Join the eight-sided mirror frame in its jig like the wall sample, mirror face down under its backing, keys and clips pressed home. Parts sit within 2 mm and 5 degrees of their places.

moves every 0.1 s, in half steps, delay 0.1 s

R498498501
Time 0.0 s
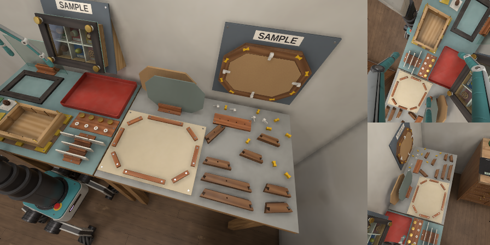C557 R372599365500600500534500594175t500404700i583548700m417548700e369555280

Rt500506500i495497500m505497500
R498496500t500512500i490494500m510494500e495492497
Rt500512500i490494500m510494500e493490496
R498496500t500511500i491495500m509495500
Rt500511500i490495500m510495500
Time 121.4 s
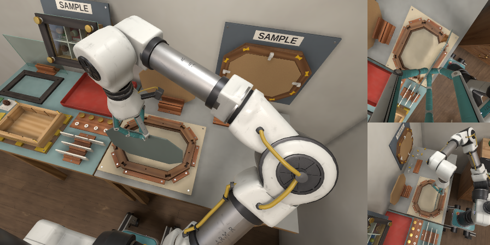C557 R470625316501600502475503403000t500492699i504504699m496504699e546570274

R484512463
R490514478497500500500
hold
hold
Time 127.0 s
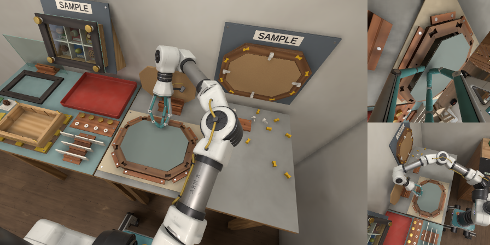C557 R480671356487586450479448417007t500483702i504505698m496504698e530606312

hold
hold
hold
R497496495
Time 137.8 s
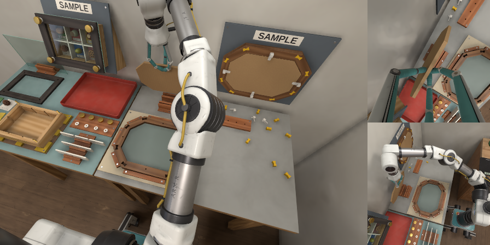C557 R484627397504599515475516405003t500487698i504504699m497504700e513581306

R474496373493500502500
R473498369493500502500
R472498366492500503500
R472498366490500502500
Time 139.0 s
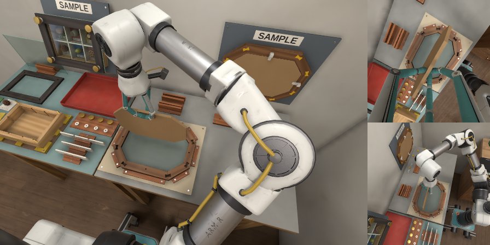C557 R472627336501600505474505404003t500487698i504504699m497504700e540568278

R481500408493500502500
R484504426
R489512448
R492518467
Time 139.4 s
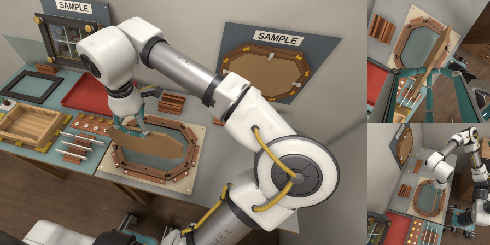C557 R469627320500600502474502403003t500487698i504504699m497504700e544567272

R494514482
R495508490
R495502496498500499500
hold
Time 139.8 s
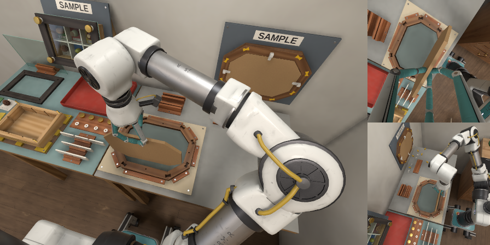C557 R469630315500600501474501403003t500487698i504504699m497504700e545568271

hold
R498498499
hold
hold
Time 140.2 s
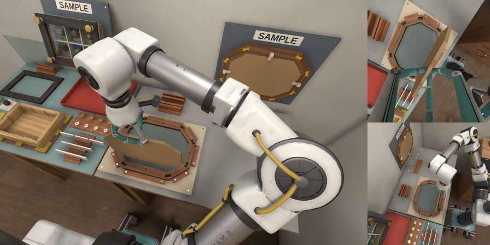C557 R468630315501600500474500403003t500487698i504504699m497504700e545568272

hold
R497498500
hold
hold
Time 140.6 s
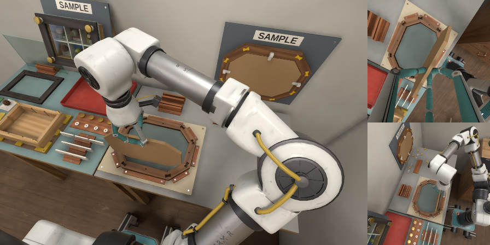C557 R469630315501600500474500403003t500487698i504504699m497504700e545568272

R497504497500502500500t500516495i480487490m521485489
R495510496500504500500t500515495i482488491m519486490
R495518496500506500500t500513496i483489492m518487491
R497524497t500513496i484490492m517488491
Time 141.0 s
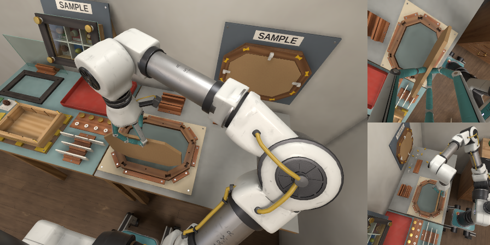C557 R469631315500600500473500404004t500487699i505504699m497504700e545568272

R498520499t500512496i485490493m516488492e514522515
R497514500i486490493m516489492e515524516
R497506503499500502500i486491493m515489492e511524518
R499500507t500512496
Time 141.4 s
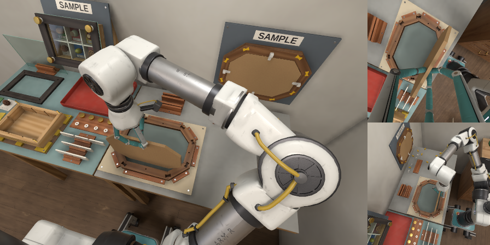C557 R469634315500600500471500404004t500487699i505504699m497504700e546570273

R501498517493500502500
R505498528486500504500i487491494m515489493
R507500541478500505500t500511497
R511502552471500507500e486524544
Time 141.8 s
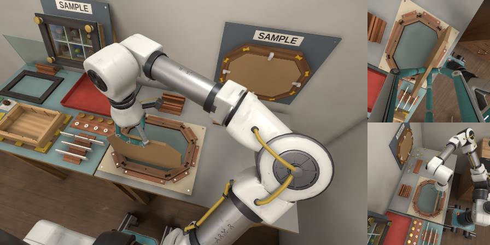C557 R469635317499600497472497404004t500487699i505504699m497504700e546573276

R514506564467500508500e480526551
R516512574464500509500m514490493
R519520582464500509500
R520526585467500508500
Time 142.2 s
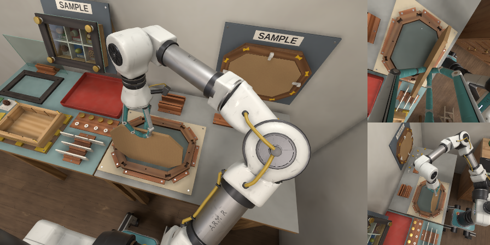C557 R471635326495598480472479406004t500486699i505504699m497504700e543576284

R520532585469500508500
R518536581474500506500
R519542577479500506500t500512496
R517550572483500504500
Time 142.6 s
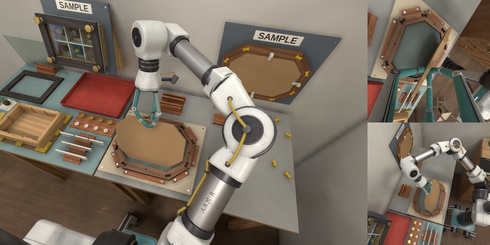C557 R474640338490592462474461412004t500486699i505504699m497504700e537585296

R515556563487500502500
R513560553490500502500
R509564545492500501500
R507568535
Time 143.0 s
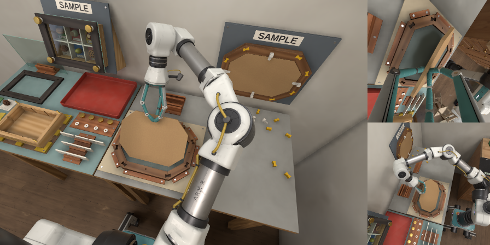C557 R477648349488588454475452416005t500484700i505504699m497504700e532593305

R504570527497500500500e485538527
R503568518
R501564511500500500500
R501558508500500500500
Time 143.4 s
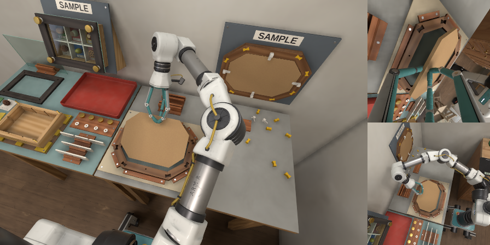C557 R479659354487586450475449418009t500481701i505505699m498506699e529600310

R499550504
R497542500
R497528497
R498520496
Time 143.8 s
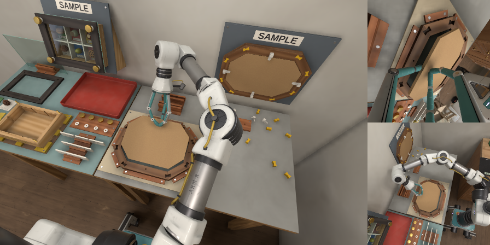C557 R479667355486585449475447419013t500477702i505507699m498507699e529604312

hold
hold
hold
hold
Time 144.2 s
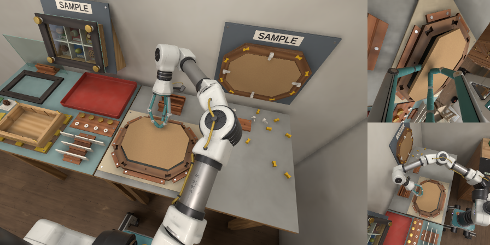C557 R479669355486584448476446419015t500476702i505507699m498507699e529606312

R495500490
R492500485
R490500481
R490500481
hold
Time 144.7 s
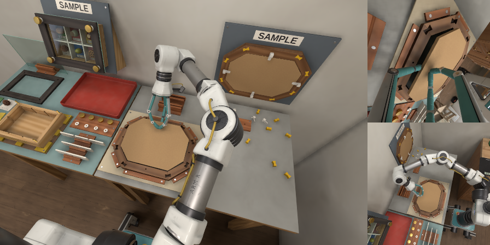C557 R478669354486584448476446419015t500476702i505507699m498507699e530605311

hold
hold
hold
R497498497500500500500
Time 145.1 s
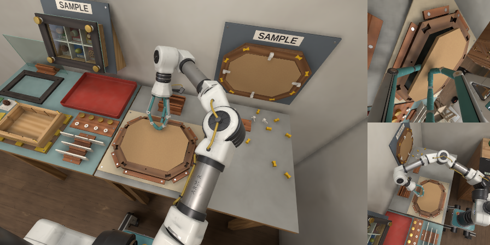C557 R478669353486585449475447419015t500475702i506507699m498507699e531605311

hold
hold
hold
hold
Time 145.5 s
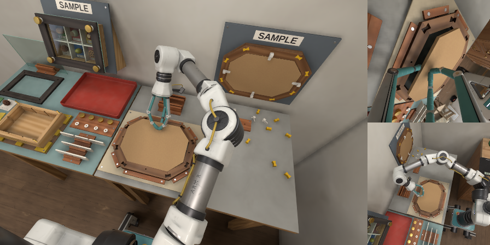C557 R478669353486584447476445420015t500475702i506507699m498507699e530606311

R497498497500500500500
hold
Ri487488494m512487494
Ri488488494m511487494
Ri488489494
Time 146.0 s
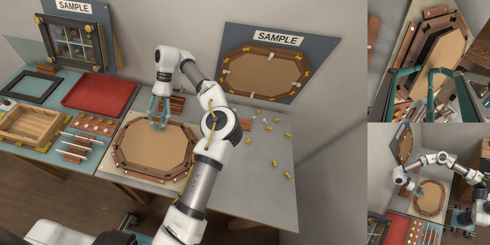C557 R478669353485583446476444421014t500476702i506507699m498507699e530607312

Rt500512496i499495498m500493498
Rt500491498i522508501m476507501
Rt500475498i539517501m457517501
Rt500472498i541520501m455519501
Rt500476499i524513500m473514500
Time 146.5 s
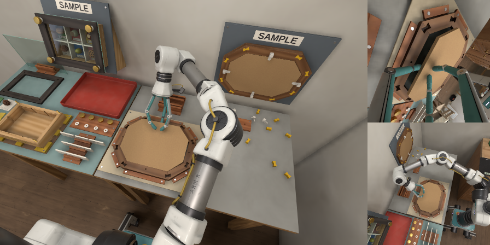C557 R478670353486583446476444421045t500466700i524513700m478513700e530606312

Rt500486499i507505500m492505500
Rt500489499m500501500
Rt500490500m502500500
R497500497504500498500t500491500i499500500m502500500
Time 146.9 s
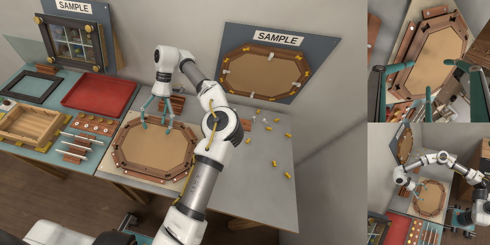C557 R478669352486584447476445420094t500448699i547526700m453526700e530606311

R495500496508500497500
Ri499500500m502500500
R497500497
Rt500495501
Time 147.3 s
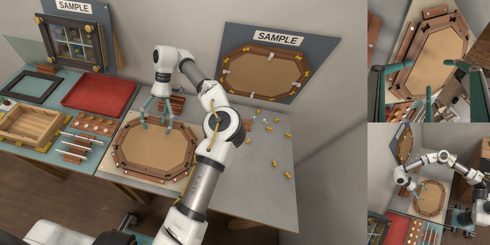C557 R478669352487585450475448418094t500445699i546526700m454526700e531604310

hold
Rt500496501
R498502499500500500500t500497501
hold
Rt500498500
R498500499t500499500i498499500m502499500
R508492497502498501500t500506500i493496500m506496500
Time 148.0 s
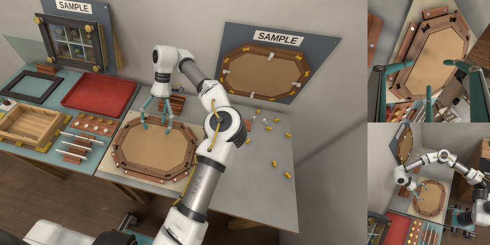C557 R478669353487586451475449418093t500446700i546526700m455526700e532604310

R524482494504496501500t500511500i490494500m510494500
R553478490509492502500t500512500i490494500m510494500
R583480486513488503500t500512500i489494500m510494500
R615486482520482504500t500512500i489494500m510494500
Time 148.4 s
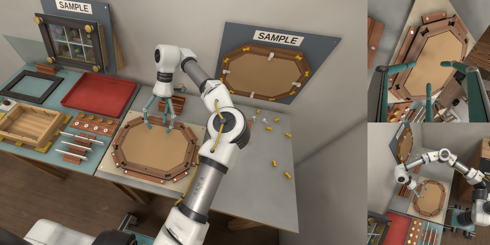C557 R481667352488587452477451416072t500456700i536521700m464521700e535603308

R640492480525478505500t500513500i489494500m511494500
R656494478526474504500t500513500i489494500m511494500e598492416
R661494474527474502500t500513500i489493500m511494500e596494409
R663496476527474502500t500503499i497498499m503498499e590496406
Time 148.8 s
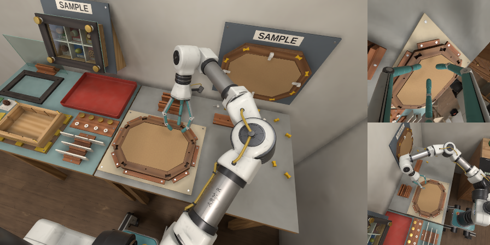C557 R502666350490592462488461409042t500472700i523514700m477514700e549601297

R663494476527474502500t500507498i491495497m508495497
R663496476527472499500t500504500i497499500m503498500
R663498476527472499500t500505499i495497499m504497499
R663496476527472496500t500506498i493496498m507496498
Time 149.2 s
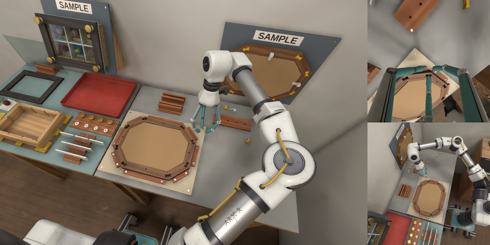C557 R529666347493597475502475403022t500481699i514508698m485509698e563601281

R661496474527472496500t500500501i501500500m499500500
R660500473525472495500t500503500i497498500m503498500e551524409
R655510475525472495500t500497502i505503503m496502503e546530416
R636528479521476494500t500499500i503502501e537530426
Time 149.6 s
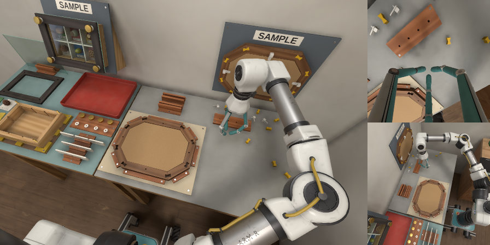C557 R555666344497599489517489402017t500484699i512507698m487507698e573604265

R609546483517480496500t500498501m497502501
R576550488511486496500
R543544492508492497500
R520526496
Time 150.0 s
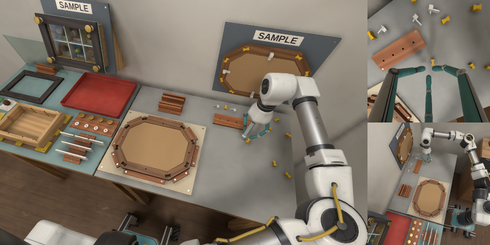C557 R575672342499600498528499404022t500483700i515509699m485508699e579609254

R505512497
hold
hold
hold
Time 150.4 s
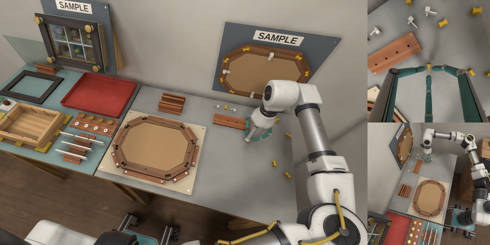C557 R578676342500600500530500405022t500483700i515509699m485509699e580611252

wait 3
R496496499
hold
hold
R497510497500496500500
R497522497500492500500
R498530499500492500500
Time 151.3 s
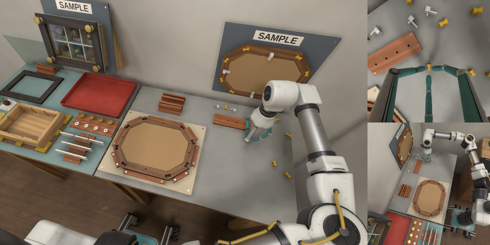C557 R578677342500600500530500405022t500483700i515509699m485509699e580611252

R498528499
hold
R497508497
hold
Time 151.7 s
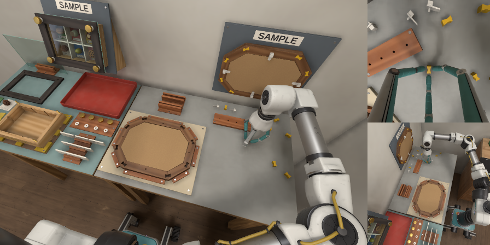C557 R578681342500600500533500406022t500483700i515509699m485509699e580613252

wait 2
Rt500503500i498499500m502499500
Rt500505500i496498500m504498500
Rt500506500
Rt500505500i496498500m504498500
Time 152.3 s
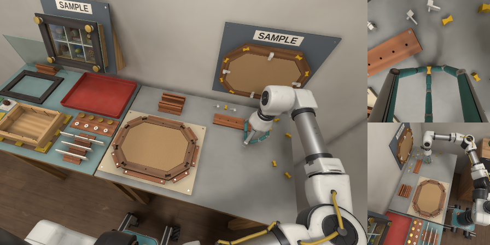C557 R578682342500600500533500406018t500485700i514508699m487508699e580613252

Rt500505500i496498500m504498500
Rt500505500i496498500m504498500
Rt500501500i496497500m504497500
Rt500504498i496497498m505497498
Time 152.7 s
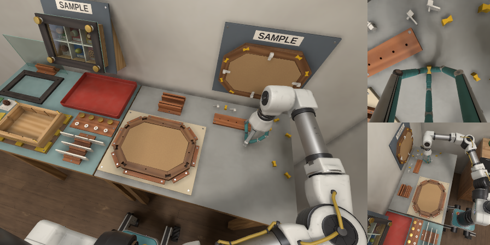C557 R578682342500600500533500406008t500491700i510506700m491506700e580613252

Rt500508496i491494495m510494495
Rt500512495i487493494m513493494
hold
Ri487492495
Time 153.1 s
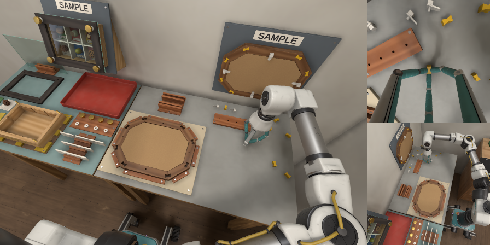C557 R578682342500600500533500406006t500492699i509506699m492505699e580613252

R496494499500498500500t500508498i490493496m509493496
R483482501500490500500t500507498m508494496
R466466503500480500500i490494496
R434444509500458500500
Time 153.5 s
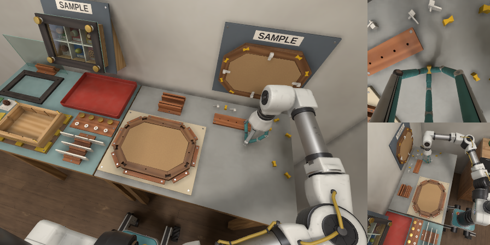C557 R577681342500600500536500407006t500492699i509506699m492505699e580613252

R402432513500434500500
R368442519500412500500e477470546
R346460524498396499500e475472555
R335478524498388499500e470474563
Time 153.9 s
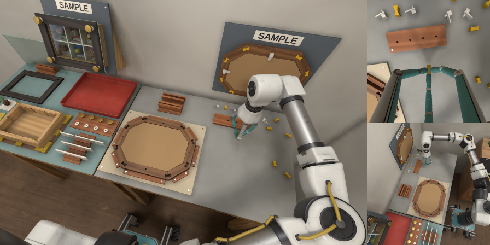C557 R561672345500600500566500425006t500492699i509506699m492505699e578609256

R328490526500384500500e465480572
R328496526500384500500e462484578
R329498525499384502500e454490582
R339498523499392502500e451490582
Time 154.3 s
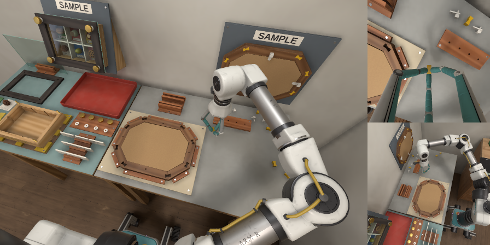C557 R535670350501600500598499479006t500492699i509506699m492505699e573605267

R357498520499402502500e452492575
R389498516502424501500
R421498509502446501500
R455498504502470501500
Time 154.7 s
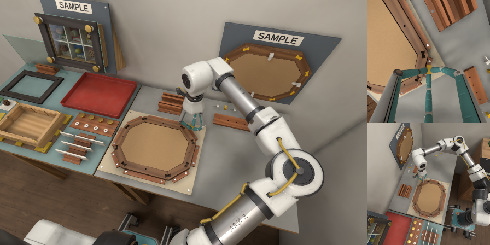C557 R513670353501600500595499530006t500492699i509506699m492505699e565602279

hold
hold
R496498499
hold
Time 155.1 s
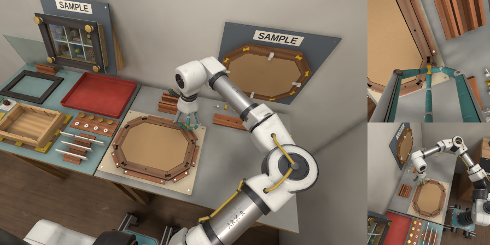C557 R510670353500600501592500539006t500492699i509506699m492505699e563602282

hold
R481506510500498500500
R468514520500496500500i491493496
R468518520
R478514513
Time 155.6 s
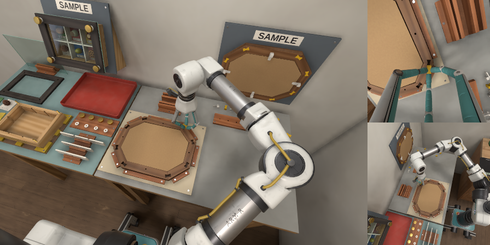C557 R507672355500600500592500540006t500492699i509505699m492505699e562603284

R489508504
R496506499
R498506499
R498508499
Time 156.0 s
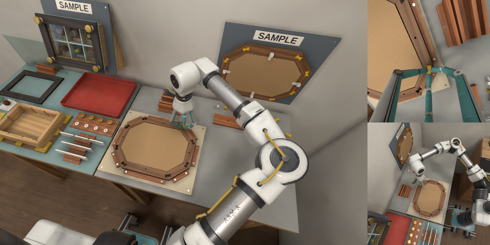C557 R505674357500600500591500540006t500492699i509505699m492505699e560603286

R498508499
R497510497
hold
Rt500509497i490493496m510494496
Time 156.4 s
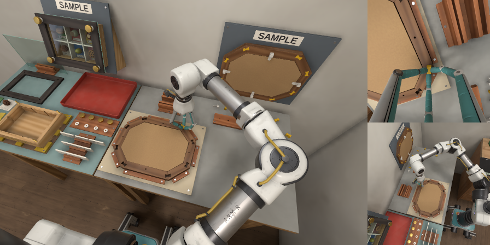C557 R505675357500600501591500540006t500492699i509505698m492505699e561604286

Rt500510496i489492495m512494495
Rt500509496i490493496m511495496
Rt500510496i488492495m512494495
Rt500507498i491494497m509495497
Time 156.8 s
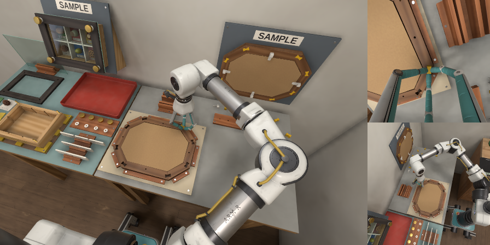C557 R505676356500600500591500540006t500492699i509505699m492505699e561605286

hold
Rt500506499i493495498m507496498
Rt500502499i498498499m502499499
Rt500500499i500500499m500500499
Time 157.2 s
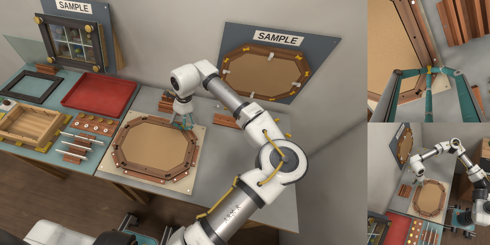C557 R505676356500600500591500540006t500492699i509506699m492505699e561605286

Rt500499499i501500499m499501499
Rt500498500i501501500m498501500
Rt500497500i502501500m498501500
Rt500494500i505502500m496502500
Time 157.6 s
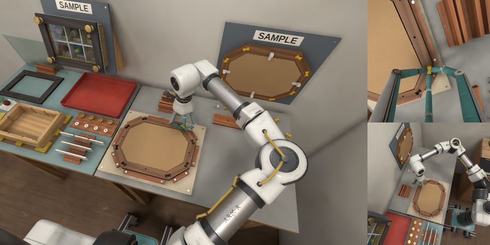C557 R505676356500600500591500540010t500490699i510507699m490506698e561605286

Rt500493501i506503501m496502501
Ri504502501m496502501
Rt500497501
R498498499t500498501i501501501m497501501
R498486499i502501501
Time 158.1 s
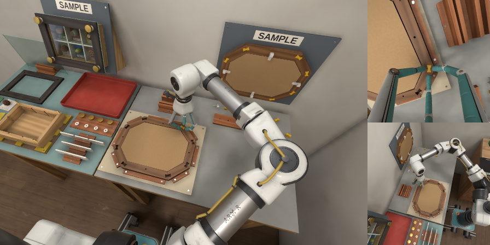C557 R505676356500600501591500540021t500484699i515509699m486508699e561604286

R504474495500502500500t500498501
R520464488500506500500t500499500i501500500
R544462480500514500500t500500499i498499500m501500500
R575472467500522500500t500501499i498499499e540496444
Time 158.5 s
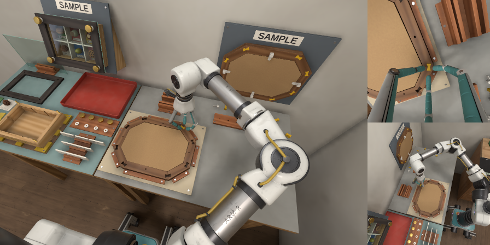C557 R506673356500600500592500540025t500482700i517510700m484509700e561604285

R603482454500530500500
R625490443500536500500
R638496437500540500500
R646498433498542499500e560528393
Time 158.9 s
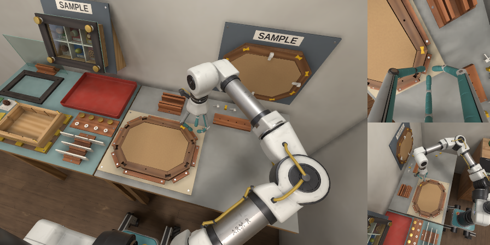C557 R521669350500600501597500526022t500482699i515509699m485509700e569604274

R649498433498542499500e553530395
R649496433498542499500e544530399
R648496434498542499500e539532402
R648498434498542499500
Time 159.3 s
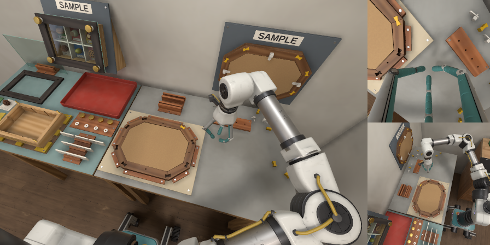C557 R544669340500600500600500503022t500482699i515509699m485509700e578608257

R646498433498542499500
R648498432498542499500
R649498433500542500500
R646498433501542498500
